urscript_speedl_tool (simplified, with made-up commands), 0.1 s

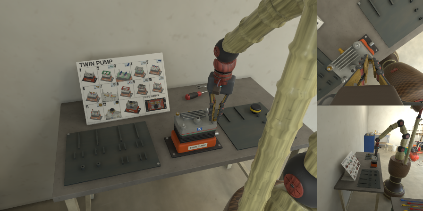R 229 612 782, 0 100 1, 93 0 -36, 12. Base. Camera 1582, 0 59 81, 100 0 0

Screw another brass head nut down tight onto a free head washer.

speedl(in_tool([0.000, 0.004, 0.000, 0.00, 0.01, 0.82]), a=5)
rq_move(243)
set_base([0.000, 0.000, 0.00])
